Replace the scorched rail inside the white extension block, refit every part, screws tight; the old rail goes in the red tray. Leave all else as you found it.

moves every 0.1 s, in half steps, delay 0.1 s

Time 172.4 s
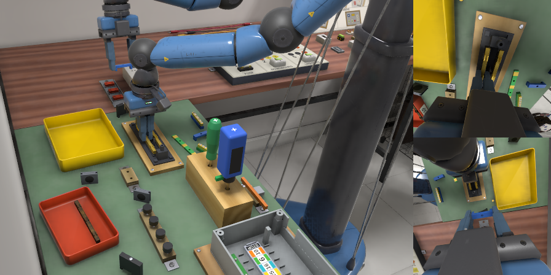C535 R454627506512597477411500455046e520584549 L472664480501600498589500545007e546581472

L500508500
L500508500502500501500
L500510500503500502500
L500514500
L500514500503500500500
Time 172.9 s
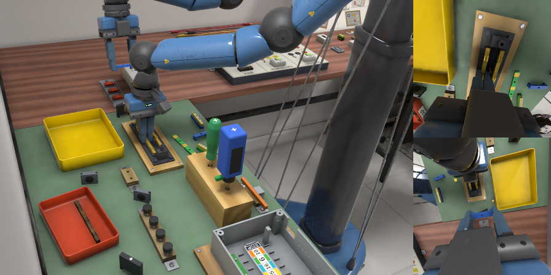C535 R454627506512597477411500455046e520584549 L472665480501600499589500545007e546581472

hold
hold
hold
L502508501
L502504501502500501510
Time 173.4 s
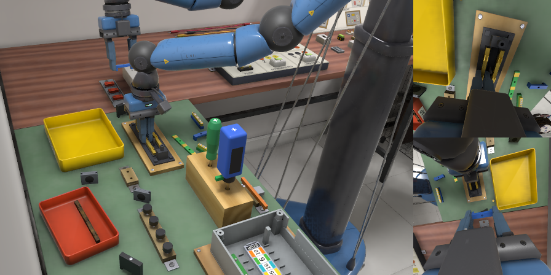C535 R454627506511597477411500455046e520584549 L472665480501600499589500545007e546580472

L502502501502500501509
hold
hold
L500498500
L500486500
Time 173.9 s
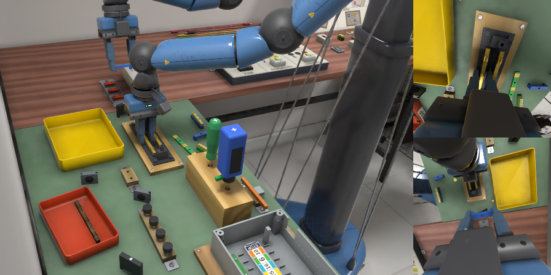C535 R453627506512597477411500455046e520584549 L472665480500600499589500545016e547581472

R502502497 L501470498
R512518487503500502500 L510446497502496501500
R524536473508500506500 L521426495503490502540
R537552462513500507500 L549432486506480502540
R544560455516500509500 L577450479508470503540
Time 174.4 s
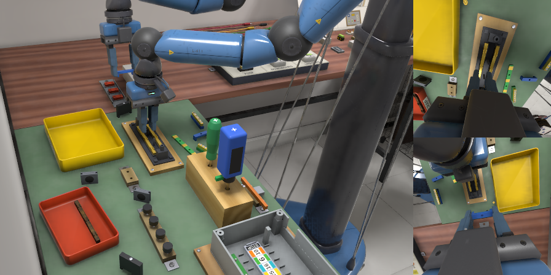C535 R456632503510597480411500455046e522585548 L474654479499600501588500548016e553586471

R546564449517500510500 L589464475507464505540
R546566449516500509500 L589472475507462505540
R543568454514500508500 L587476474507462505536
R537568462513500507500 L586476473507462505500
R523558475508500506500 L586476473505462506500
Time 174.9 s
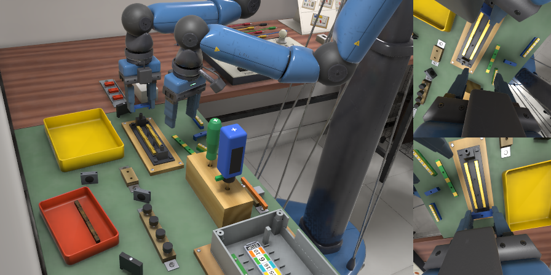C535 R468650490502600496411500455046e530587541 L496643473493600506567500574067e579596467

R512546487503500502500 L587478471505464506500
R505530493 L587480468504464508500
R501516498 L584482465504462508500
R502510501 L582484461504462508500
R499508502 L577486457503466507500
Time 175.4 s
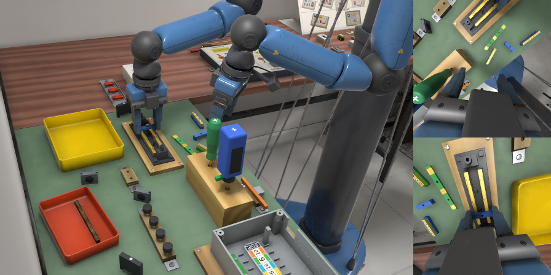C535 R472661486500600500411500455046e531586537 L520637464483598507537500593074e607599466

R499510502 L564490465501472506500
L546492474501478506500
R499512502 L523496485500488503500
hold
hold
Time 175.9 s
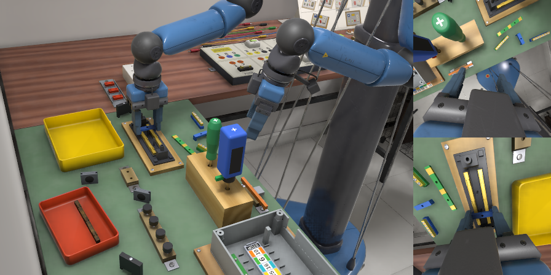C535 R472662486500600499411500455046e530586537 L536634456476597504514500599074e625596472

hold
hold
hold
L497502498
L495502497
hold
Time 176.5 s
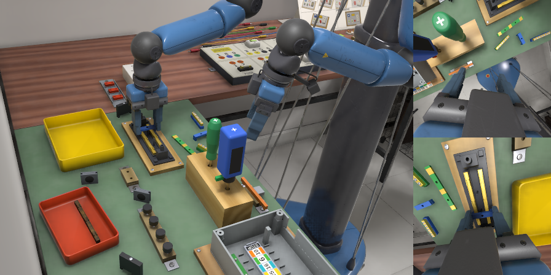C535 R472662486500600499411500455046e530586537 L535634456476597504514500599074e625596472

hold
hold
R500510500
R500508500502498501500
R502508501500500500500
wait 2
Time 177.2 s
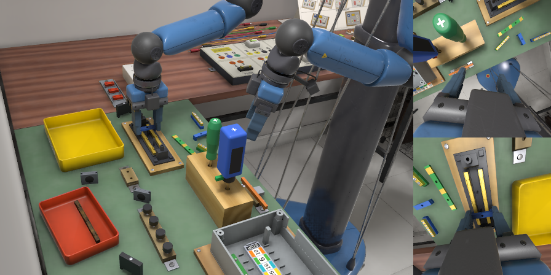C535 R472662486500600500411500455046e531586537 L535634455476597504514500599074e624596472

R500508503
hold
R498508503
R499508502
R497508500
R500508500
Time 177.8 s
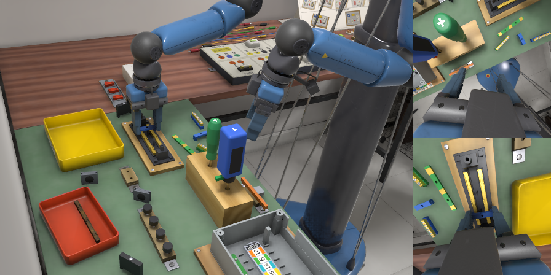C535 R471662486500600499411500455046e530586537 L535634455476597504514500599074e624596472

R501508498
R502508501
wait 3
R503508500
hold
R504508501
R505508503
R505508503501498498500
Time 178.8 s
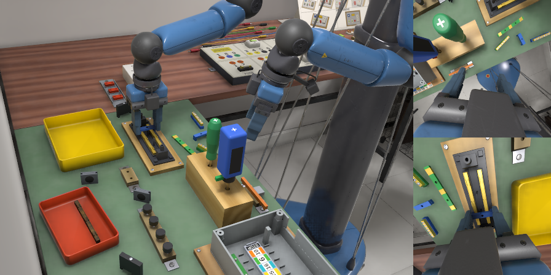C535 R471662486500600499411499455046e531586537 L535634456476597504514500599074e624596472

R504508505501500498500
hold
R501508506
hold
R499508504
R498508503
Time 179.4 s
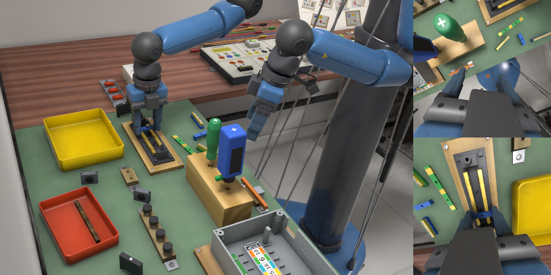C535 R471662486500600499411499455046e531586537 L535634455476597504514500599074e624596472

R497508500
hold
R498508499
R501508498
hold
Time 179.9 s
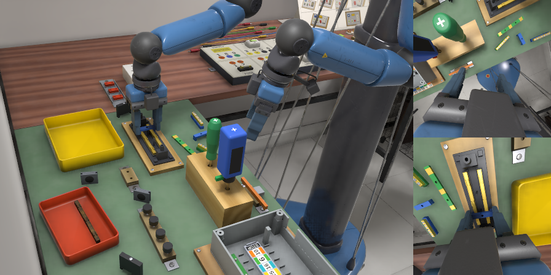C535 R471662486500600500411500455046e530585537 L535634456476597504514500599074e624596472

R503508500500498500500
hold
R502508504
hold
hold
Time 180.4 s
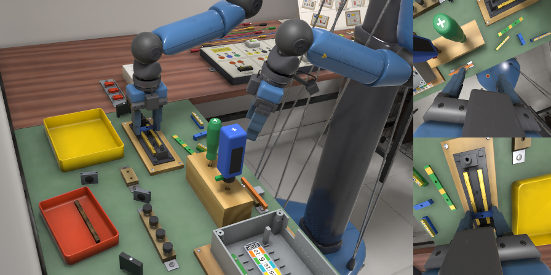C535 R471662486500600500411499454046e530586537 L535634455476597504514500599074e624596472

hold
R502508501
R503508500
R504508501
R503508502500502500500
R505508503
R505508503501500498500
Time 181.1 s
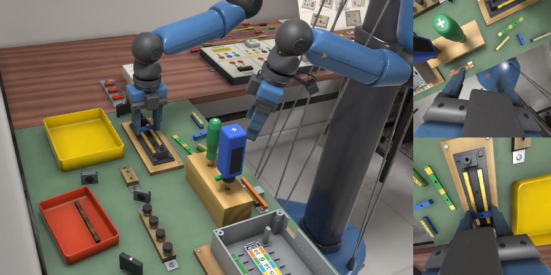C535 R471662486499600500411499455046e531586537 L535634455476597504514500599074e624596472

R504508505
hold
R501508506
hold
R499508504
R498508503
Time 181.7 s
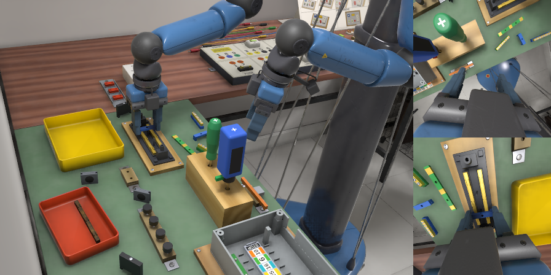C535 R471662486500600500411499455046e531586537 L535634455476597504514500599074e624596472

hold
R499508502
R500508500
R501508498
hold
R503508500
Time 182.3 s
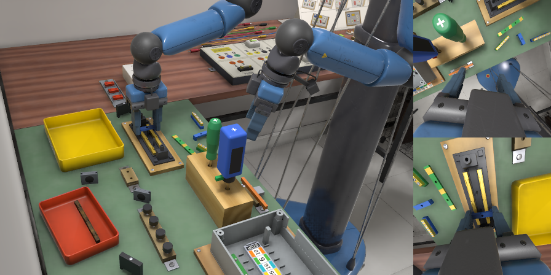C535 R471662486500600500411500455046e530585537 L535634456476597504515500599074e624596472

R504508501
R506508502
hold
R507508505
R505508506
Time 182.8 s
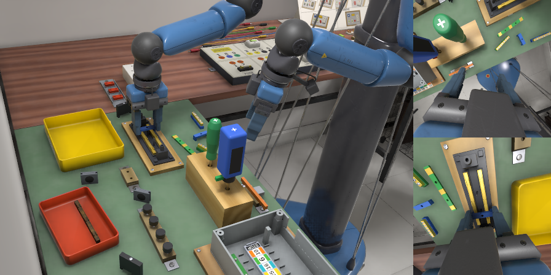C535 R472662486499600500411499455046e531586537 L535634455476597504514500599074e624596472

R501508508
R500508507
R498508506
R497508505
R495508504
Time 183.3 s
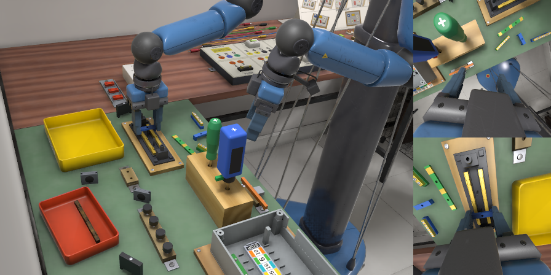C535 R472662486500600500411500455046e531586537 L535634455476597504514500599074e624596472

R499508502
R503508500
hold
hold
hold
R504502501
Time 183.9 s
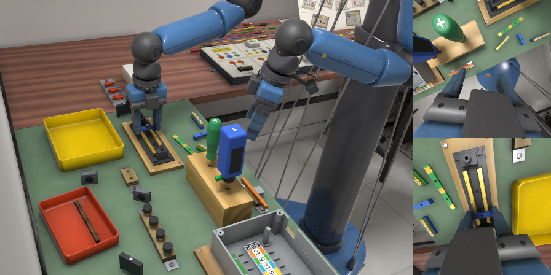C535 R471662486500600500411500455046e530586537 L535634456476597504515500599074e624596472

R506498502
hold
R502498501
R502502501
R502506501
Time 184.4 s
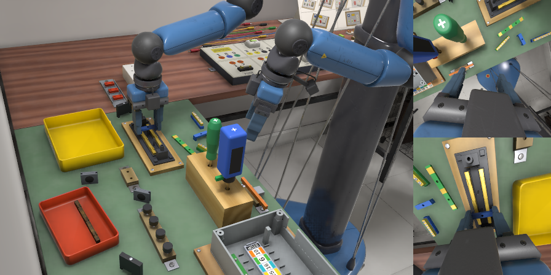C535 R472661486500600500411500455046e531586538 L535635455476597504514500599074e624596472

R500508500
R502508501
hold
hold
hold
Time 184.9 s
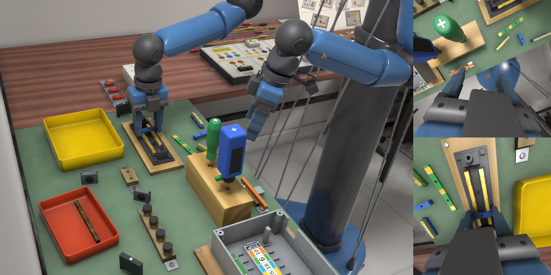C535 R472663486500600500411500455046e531586538 L535635455476597504514500599074e624596472

hold
R502510501
R502520501
R502524501
R502532501
R502534501
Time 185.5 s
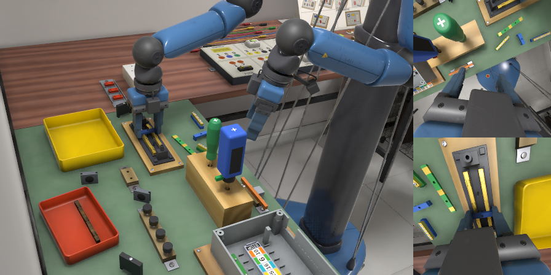C535 R472664486499600500411499455046e530585537 L535634456476597504514500599074e624596472

hold
R503520502
R503508502 L492502497
R502502501
R502496501
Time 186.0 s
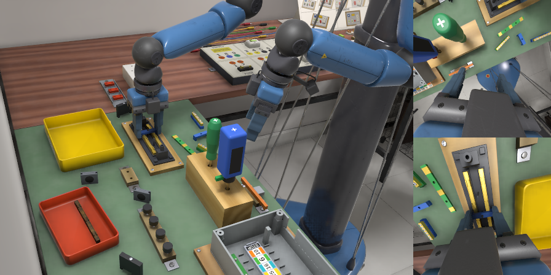C535 R472665486500600500411500455046e531586537 L535635455476597504514500599074e624596472

hold
hold
hold
hold
R502494501500500500511
hold
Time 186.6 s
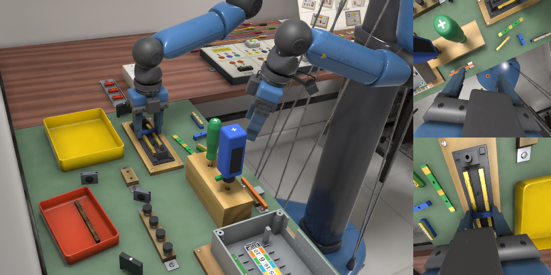C535 R472665486500600500411500455046e531586537 L535634455476597504514500599074e624596472

hold
hold
hold
hold
R500494500
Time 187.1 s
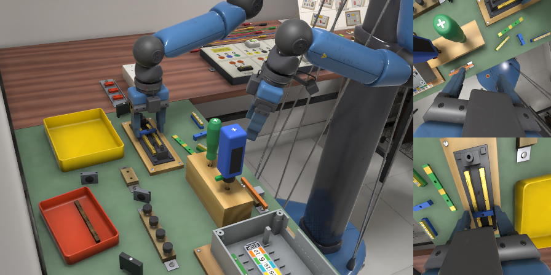C535 R472664487500600500411500455057e531586538 L535634455476597504514500599074e624596472

R498482499
R510468503
R531456508500496500500
R557462514500492500500
R579482517500488500500
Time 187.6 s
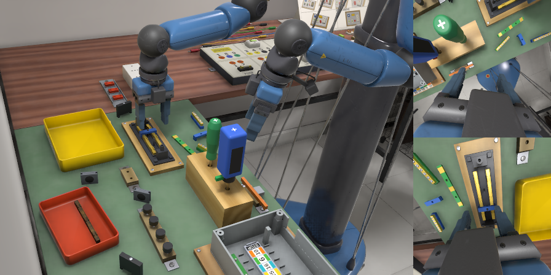C535 R477656487499600500412499453057e535589540 L535635455476597504514500599074e624596472

R591496521500486500500
R594500523501486498500
R590508522500488497500
R584518521498488499500
R566530515500490500500
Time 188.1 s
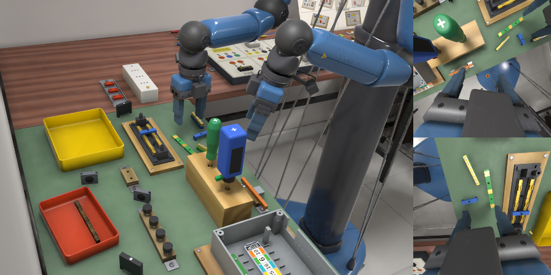C535 R501656493500600499418499443057e552597552 L535634455476597504514500599074e624596472

R536540508
R515534503
R503516500
hold
hold
